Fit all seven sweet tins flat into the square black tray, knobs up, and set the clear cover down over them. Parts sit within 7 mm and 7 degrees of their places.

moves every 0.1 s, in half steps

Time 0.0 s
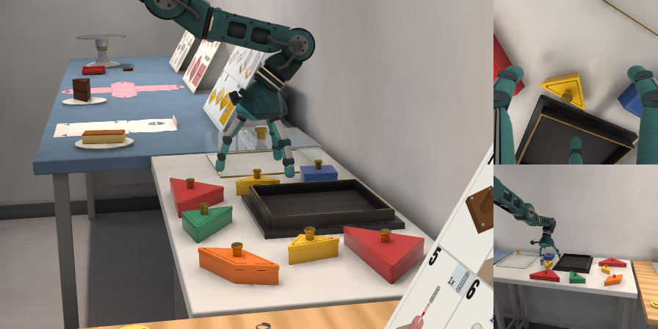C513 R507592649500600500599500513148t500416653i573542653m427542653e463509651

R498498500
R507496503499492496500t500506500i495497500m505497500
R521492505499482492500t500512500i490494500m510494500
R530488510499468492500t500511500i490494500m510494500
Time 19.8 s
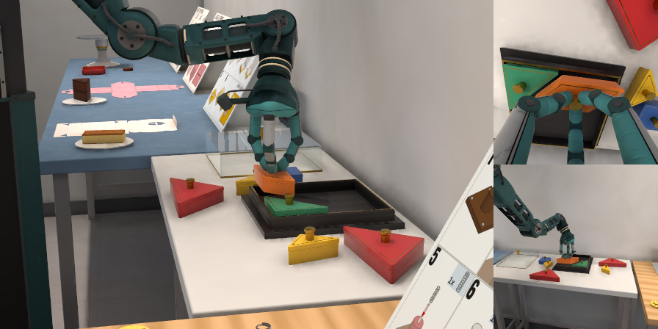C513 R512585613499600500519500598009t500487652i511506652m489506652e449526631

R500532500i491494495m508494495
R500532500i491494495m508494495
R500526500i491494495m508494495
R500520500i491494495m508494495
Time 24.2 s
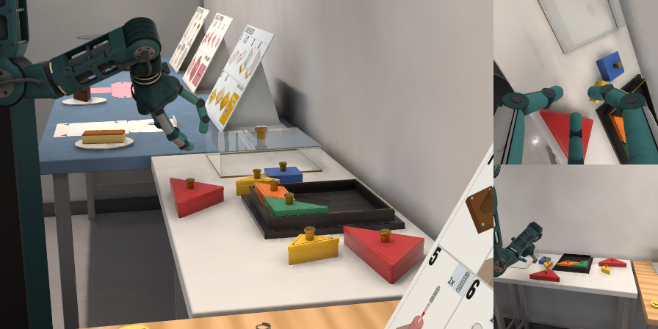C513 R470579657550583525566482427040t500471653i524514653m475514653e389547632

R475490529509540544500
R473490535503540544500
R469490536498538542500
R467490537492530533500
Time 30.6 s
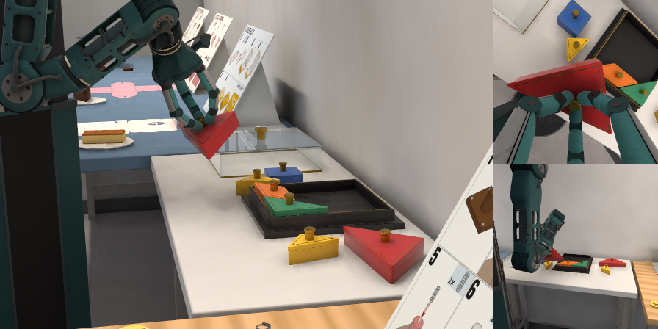C513 R480566629541590517536502407009t500487652i510506652m488507652e404545605

R538498492486460458500
R534502493480460461500
R531502492476462462500
R531500492473462464500
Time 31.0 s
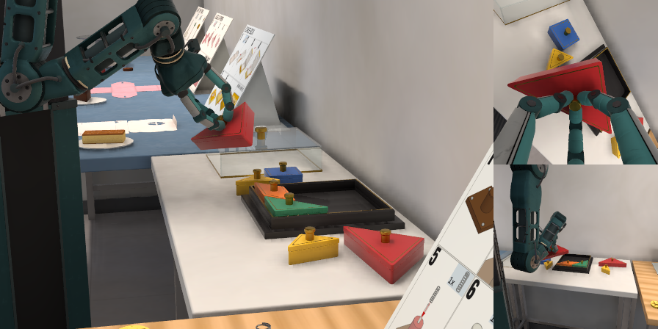C513 R488566627560577521558475422009t500487652i510506652m488507652e404545605

R533500491470462467500
R536500492464464469500
R536500494461466472500
R536500494460466475500
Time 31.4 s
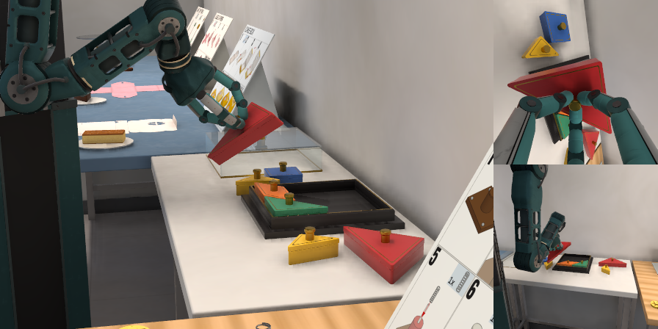C513 R496566625572567520566444451009t500487652i510506652m488507652e407545604

R536500492458466476500
R538498492455466479500
R538498492454468482500
R538498492453468484500
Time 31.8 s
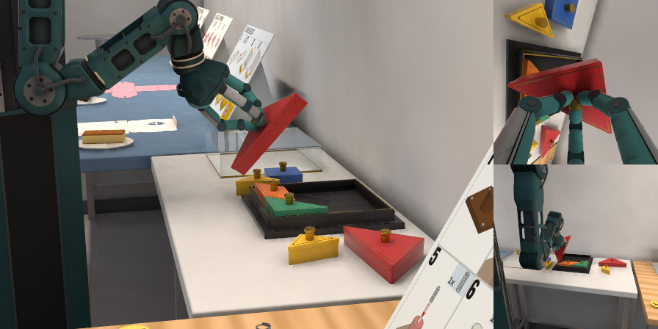C513 R504565623577562519564425486009t500487652i510506652m488507652e413546603

R538500492454468486500
R538500492452468489500
R538498493451468491500
R538498493451468496500
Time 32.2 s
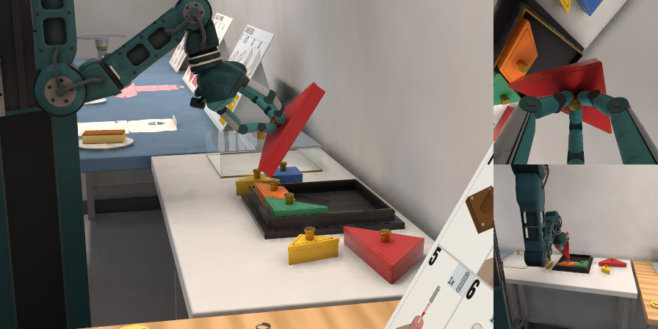C513 R512566622578560516555422529009t500487652i510506652m488507652e421547604

R538498492451468500500
R539498491452468504500
R539498491454466508500
R538498492456464513500i490494495m511492494
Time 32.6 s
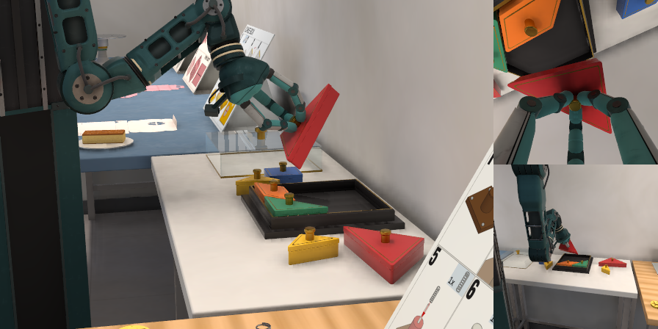C513 R522565619572568512541443571009t500487652i510506652m488507652e431546607

R536496492457464517500m511492494
R534496493461464522500m511492494
R535496495464462527500m511492494
R535496495467462530500m511492494
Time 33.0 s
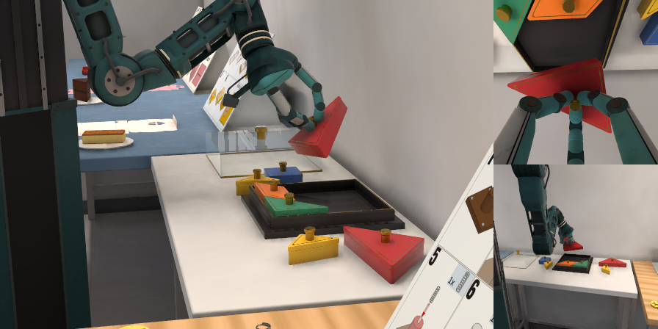C513 R529565618557582508524474593008t500487652i510506652m488507652e445543612

R534498493470462533500m511492494
R534498493475460534500m511492493
R538498492479458534500m511492493
R544498491482460537500m511492493
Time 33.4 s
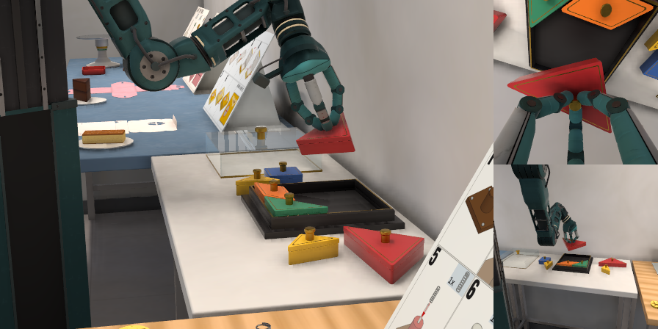C513 R537566616532595504498496600008t500487652i510506652m489507652e460537615

R550504491486464540500m511492493
R554528489491476536500m511492493
R550554491495490530500m510492493
R531560492498498518500m510492493
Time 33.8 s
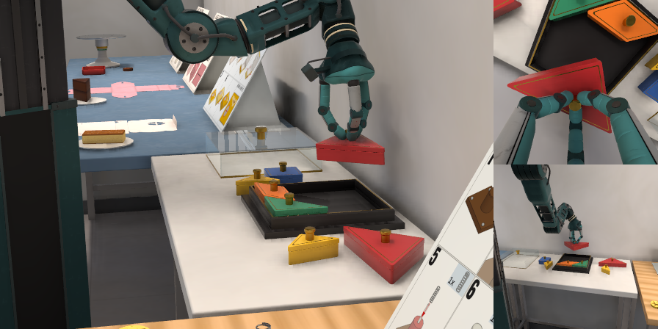C513 R547572614504600500480501598008t500487652i510506652m489507652e478525617

R510554498500500506500m510492494
R498538501m510492494
Rm510492494
R496502500500500500500m510492494
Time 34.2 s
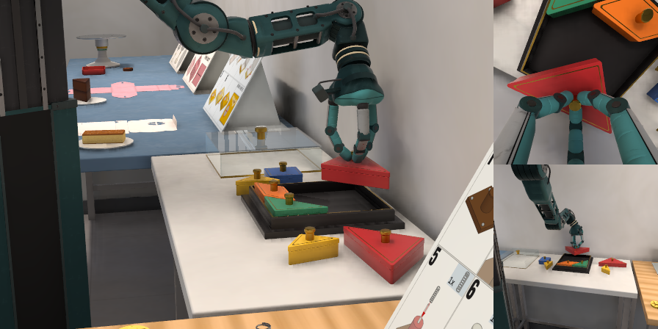C513 R548580613500600500480500598008t500487652i510506652m488507652e480523617

R500500500m510492494
Rm510492494
Rm510492494
R498506501m510492494
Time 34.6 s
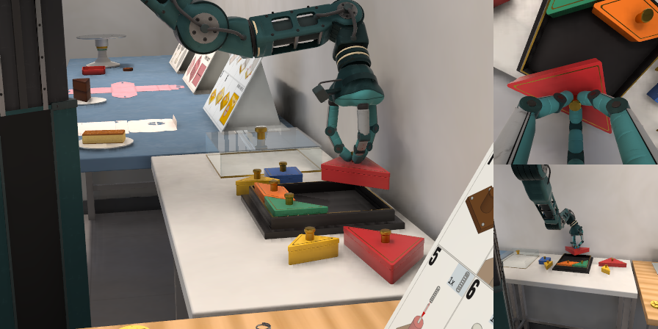C513 R549580613500600500479500598008t500487652i510506652m488507652e480522617

R496516500499502498500m510491494
R496526500m510491494
R498530501500502500500m510491494
R500532500i490494494m510491494
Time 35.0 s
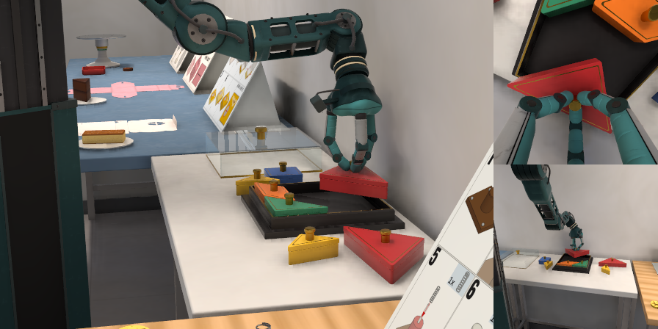C513 R548585613500600500481500598008t500487652i510506652m488507652e480523617

R502534499m510491494
R500528500m510491494
R500520500m510491494
R500514500m510491494
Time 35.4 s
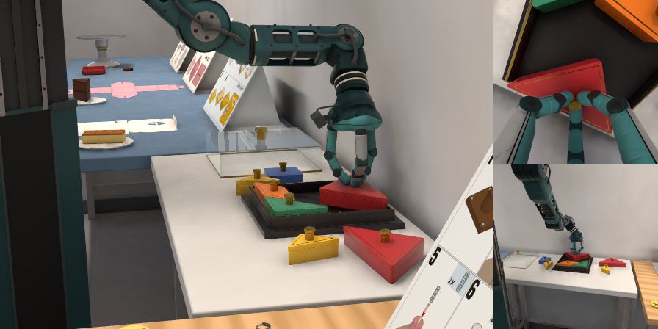C513 R548592613500600500481500598008t500487652i510506652m488507652e481521617

R500510500m510491494
Rm510491494
Rm510491494
Rm510491494
Rm510491494
R500502500i491495495m509492494
Rt500504499i496498498m504496498
Rt500499500i501500500m499500500
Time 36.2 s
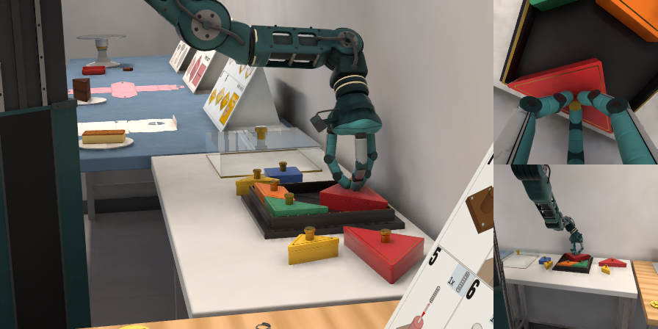C513 R548593613501600500481500598010t500486653i511506653m488507653e481521617

hold
R500502500t500498500i501501500m498501500
R500500500t500498500i502501500m498501500
R500498500t500496500i504502500m496502500
R500492500t500489500i511506500m491505500
R500486500t500487500i513508500m489506500
